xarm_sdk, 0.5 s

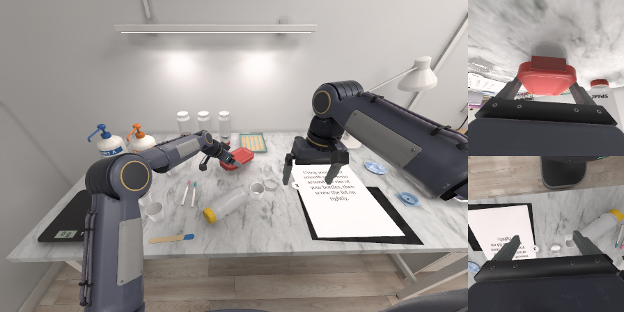R 391 -213 231, 0 0 -100, 0 100 0, 110. L 686 -7 66, 42 -51 -75, 77 64 0, 97. Camera 59 -2 577, 79 -2 -62, -2 -100 0
right.set_servo_cartesian([391.5, -212.5, 230.7, 180.0, -0.1, 180.0])
right.set_gripper_position(850)
left.set_servo_cartesian([685.6, -7.2, 65.5, -179.8, 41.7, 129.7])
left.set_gripper_position(749)

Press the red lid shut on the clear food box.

right.set_servo_cartesian([391.8, -212.9, 230.0, 179.9, -0.2, 180.0])
left.set_servo_cartesian([683.8, -6.6, 63.8, -180.1, 40.6, 129.0])
left.set_gripper_position(833)
